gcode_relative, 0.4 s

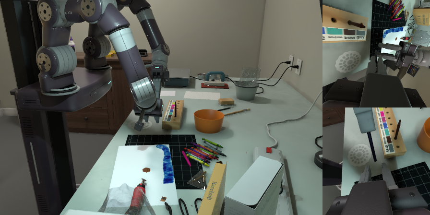R 380 -132 70, -1 71 -71, 100 -1 -2, 31. L 382 -49 128, 0 -70 -71, 0 -71 70, 7. Base. Camera 539 -1031 442, -13 93 -34, 99 13 -1

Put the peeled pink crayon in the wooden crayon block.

T1 G91 G1 X9.3 Y-16.4 Z2.1 A-4.5 B8.4 C-9.7 S30.5
T2 G91 G1 X20.9 Y27.7 Z4.6 A12.1 B0.4 C0.0 S6.6
